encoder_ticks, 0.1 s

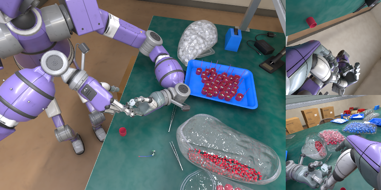R joints 111 14 -73 124 35 -86 118, 451 164 965, 8 66 -75, 100 -6 5, 71, tips 16 -12 123, 15 105 124, 6 44 74, -10 40 66. L joints 56 56 -30 85 160 -86 85, 454 198 931, -6 -66 75, 12 74 67, 17, tips 15 -28 124, 24 -59 125, 6 -61 125, -10 -43 56. Torso joints 304. Camera 777 36 1453, -51 32 -80, 52 85 1
3308,2203,1215,3462,2444,1070,3389,71,16,-12,123,15,105,124,6,44,74,-10,40,66,2687,2680,1703,3012,3873,1065,3015,17,15,-28,124,24,-59,125,6,-61,125,-10,-43,56,304

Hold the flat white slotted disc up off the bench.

3310,2228,1219,3488,2452,1061,3414,61,15,-3,124,15,97,125,6,44,74,-10,40,66,2692,2673,1714,3006,3866,1073,3015,2,15,-39,121,23,-55,124,6,-55,122,-10,-44,56,304
